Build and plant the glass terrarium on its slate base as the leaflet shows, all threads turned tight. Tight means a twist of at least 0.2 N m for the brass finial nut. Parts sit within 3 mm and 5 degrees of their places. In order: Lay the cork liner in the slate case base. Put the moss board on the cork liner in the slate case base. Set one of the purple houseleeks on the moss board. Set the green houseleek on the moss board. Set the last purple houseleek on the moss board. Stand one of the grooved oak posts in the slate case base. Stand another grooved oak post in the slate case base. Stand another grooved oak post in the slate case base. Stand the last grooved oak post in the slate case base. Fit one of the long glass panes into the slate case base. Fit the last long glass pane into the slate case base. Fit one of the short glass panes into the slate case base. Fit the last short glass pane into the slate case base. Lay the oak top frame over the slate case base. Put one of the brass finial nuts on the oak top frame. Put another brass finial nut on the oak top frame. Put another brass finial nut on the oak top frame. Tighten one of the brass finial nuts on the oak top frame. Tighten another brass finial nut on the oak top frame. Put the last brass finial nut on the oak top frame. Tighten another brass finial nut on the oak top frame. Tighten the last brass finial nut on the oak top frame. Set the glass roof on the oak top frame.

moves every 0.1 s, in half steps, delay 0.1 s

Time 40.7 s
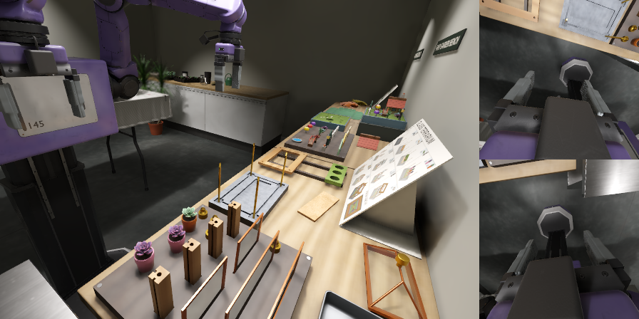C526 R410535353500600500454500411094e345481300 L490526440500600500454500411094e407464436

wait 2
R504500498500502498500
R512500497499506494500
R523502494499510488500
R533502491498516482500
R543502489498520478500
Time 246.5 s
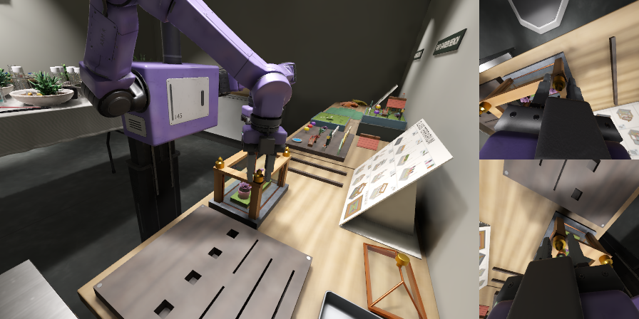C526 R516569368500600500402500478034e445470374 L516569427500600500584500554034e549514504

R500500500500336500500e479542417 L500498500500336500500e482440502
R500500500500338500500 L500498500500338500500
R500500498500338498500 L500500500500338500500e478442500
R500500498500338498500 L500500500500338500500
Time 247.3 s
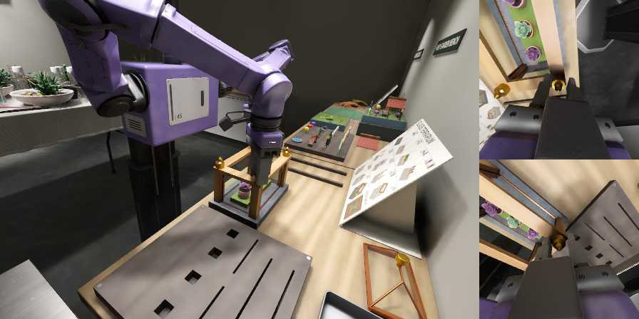C526 R516569368500600500542500409034e439484351 L516569427500600500430500571034e541494504

R500500500500336500500e495558455 L500498500500336500500e455436489
R500500500500336500500 L500500500500336500500
R498500500500338500500e496558463 L500500500500336500500e445436486
R500500500500338498500 L500500500500338500500
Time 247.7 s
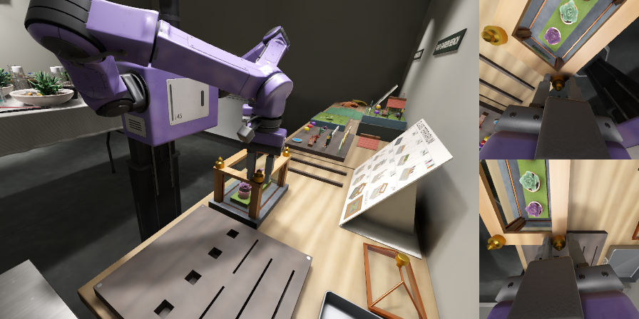C526 R516569368500600501597500476034e438493344 L516569427500600500401500490034e534484503

R500500500500338498500 L500498500500338500500e434438481
R500500500500336498500 L500498500500338500500
R500500500500336500500e502552478 L500498502500336500500e422440476
R500500500498336500500 L502500500498336500500
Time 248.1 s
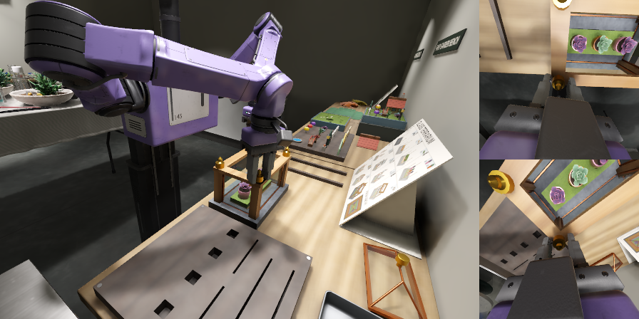C526 R516569368500600501580500560034e438501339 L516569427500600500445501416034e524474500

R500500500498336500500 L502500500498336500500e415450471
R500500500500336500500 L502500500498336500500
R498500500500338500500e501550486 L500498500500338500500e409462464
R498500500500338500500 L500498500500338500500
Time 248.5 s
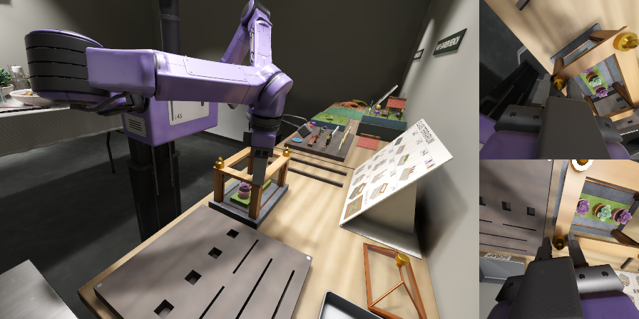C526 R516569368499600500503500600034e439509337 L516569427500600500531500405034e510465495

R498500500500342500500 L500498500500342500500e410476460
R500500500500362500500 L500500500500362500500
R500500500500394500466 L500500500500394500466
R502500500500454500500e502516498 L500500500500454500500
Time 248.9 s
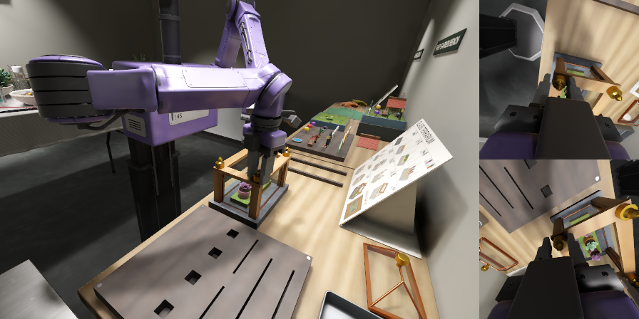C526 R516569368500600500429500570031e439516335 L516569427500600500591500459029e496461489

R500500500500516500500 L500500502500518500500
R500502500500580500500 L500500502500580500500e550508523
R500502500500622500500 L500500502500624500500
R502502500500648500500e497460508 L500500502500650500500
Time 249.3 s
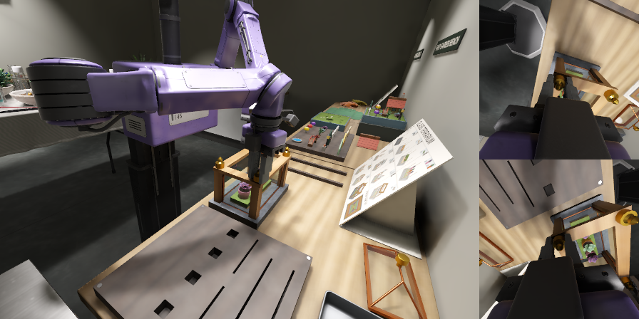C526 R516569368500600500434500575024e439517335 L516569427500600500588500452023e494461488

R502502500500660500500 L500500502500662500500
R502502500500664500500e497458510 L500500502500664500500e600538543
R502502500500666500500 L500500500500666502500
R502502498500666500500 L500500500500666502500
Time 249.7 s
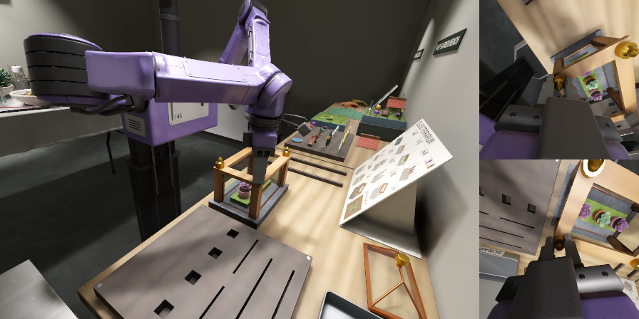C526 R515569368500600500513500599024e438510336 L516569427501600500522500402023e508464494

R502502498500666500500e496454516 L500500500502666502500e595558534
R502502498500666500500 L500500500500666500500
R500502498500666500500 L500500500500664500500e583568529
R500502498500666500500 L500500500500664500500
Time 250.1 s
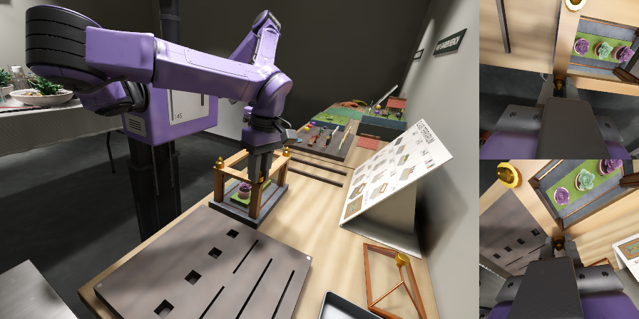C526 R516569369500600500585500552024e438503339 L516569427500600500437500422023e522472499

R500502498500666500500e499448528 L500500500502664500500e570572520
R500502498500664500500 L500500500502666500500
R500502498500664500500e502448534 L500500500500666500500
R500502498500664500500 L500500500500666500500
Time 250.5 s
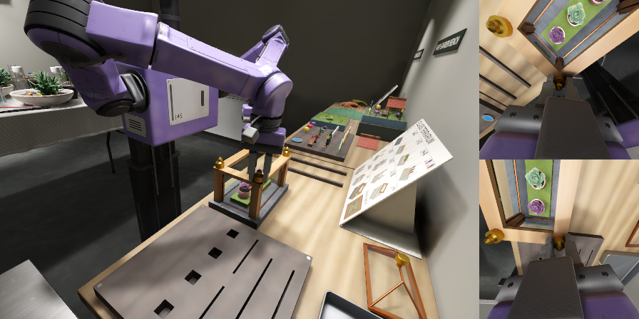C526 R516569369500600501594500466024e438494343 L516569427500600500400500500023e533483503

R498502498500666500500e505446543 L500500500500664500500e547570509
R498502498500666500500 L500500500500664500500
R498502498500666500500 L500500500500664500500e538570504
R498502498500664502500 L500500500500664500500
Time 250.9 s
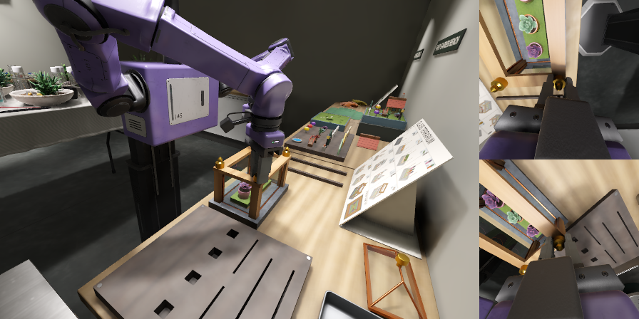C526 R516569369501600500532500405024e439486349 L516569427500600500438500578023e541493504

R498502500500664502500e515450566 L500500500500664500500e530568501
R498502500500664502500 L498500500500662500500
R498502500500664502500 L498500500500662500500e522566498
R498502500500664500500 L498500500500662500500
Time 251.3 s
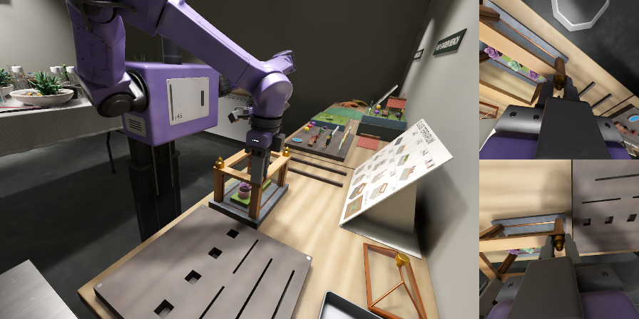C526 R516569368500600500446500416024e441477359 L516569427500600500521500598023e546503505

R498502500500664500500e522464581 L500500500500664500500e519564496
R498502500500664500500 L500500500500664500500
R498502502500664500500 L500500500500664500500e513562493
R498502502500664502500 L500500500500664500500
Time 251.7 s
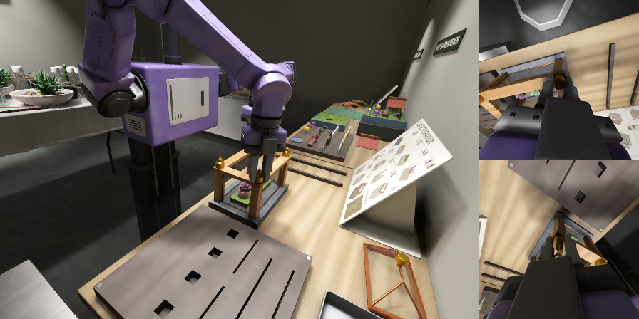C526 R516569368500600500401500489024e444471372 L516569427500600500589500545023e548513504

R500502502500662502500e527486585 L500500502500664500500e509566491
R500502502500662502500 L500500502500664500500
R500502500500658502500 L500500502500660500500
R500502500500638502500 L500500500500638500500e501556488
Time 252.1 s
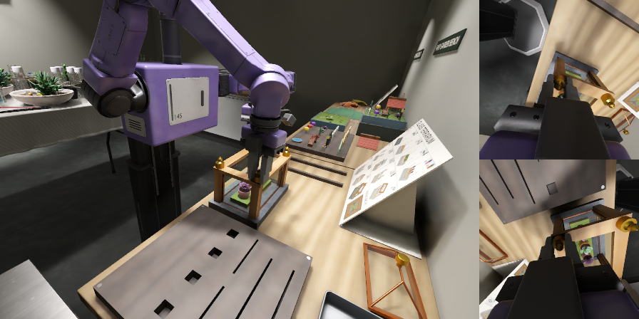C526 R516569368500600501429500570024e448468385 L516569427500600500591500458023e550523503

R502502500498612502500 L500500500500610500500
R502502500498570502500 L500500500500570500500
hold
R502502500500514500500 L500500500500514500500
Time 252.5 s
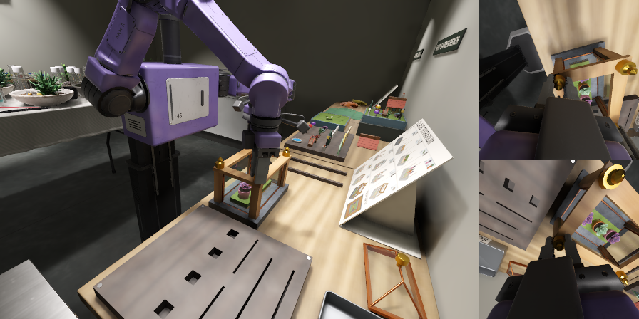C526 R515569368500600500480500598024e451468395 L516569427500600500553500415023e550530502

hold
R502502500500500500500
hold
R502502500500484500510e496500485 L500500500500486500511
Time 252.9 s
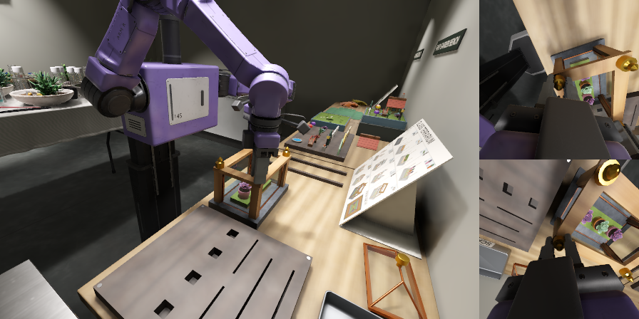C526 R515569368500600500484500599024e451468396 L516569427500600500550500413023e550531501

R502502500500460500500 L500500500500462500500
R502502500500424500500 L500500500500426500500
R500500500500388500500 L500500500500388500500e499456508
R498500500500360500500 L500500500500360500500
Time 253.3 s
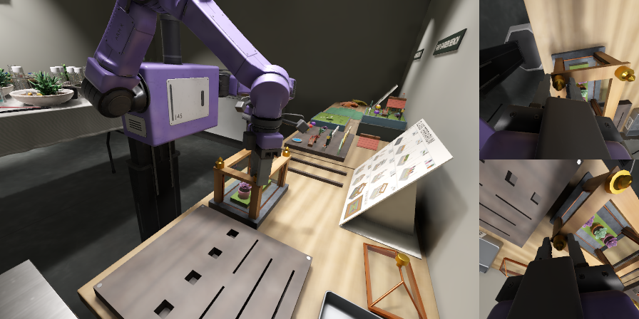C526 R516570368500600500461500592034e450468393 L516569427500600500568500427034e550529502

R498498500500346500500 L500500500500346500500e497444512
R500500500500340500500e475508417 L500500500500340500500
R500500500500340500500 L500500500500338500500
R500500500500338498500 L500498500498336500500e489438509
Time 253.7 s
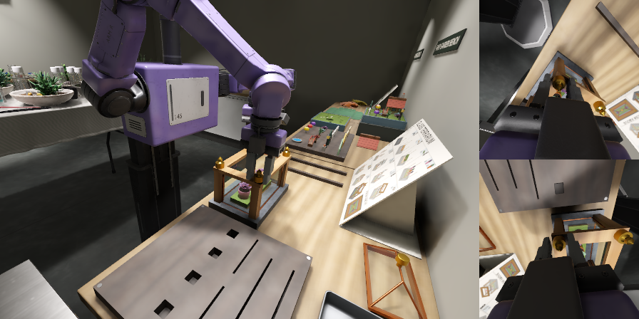C526 R516570368499600500406499534034e447468383 L516569427500600500600500501034e550520503

R500500500500338498500 L500498500500336500500
R500498498500338498500e477532413 L500498500498336500500e485444506
R500500500500340500500 L500500500500336500500
R500500498500340500500e481544417 L500500500500336500500e482444502
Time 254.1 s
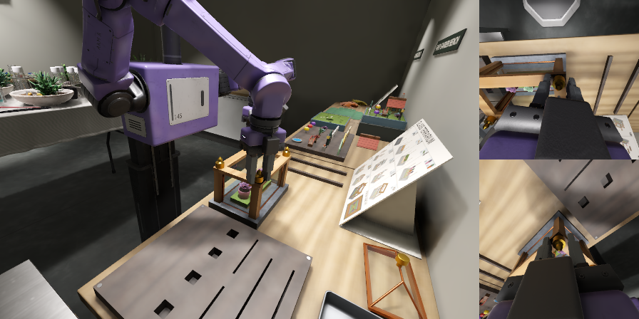C526 R516569368500600500414500449034e443472369 L516569427500600500562500579034e548510504

R502500500500340500500 L500500500500338500500
R500500498500338500500e484552428 L500500500500338500500e476440499
R500498500500338500500 L500498500500336500500
R500500500500338500500e489558438 L500500500500336500500e470438497
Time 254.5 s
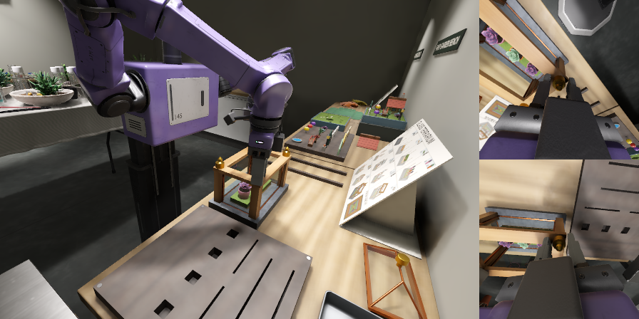C526 R516570368500600500485500401034e440479357 L516569427500600500478500598034e545501505

R500500500500340500500 L500498500500336500500
R500500500500340498500 L500500500500336500500e462438494
R500500498500340498500 L500500500500336500500
R500500500500338498500e495558457 L500500500500336500500e455436491
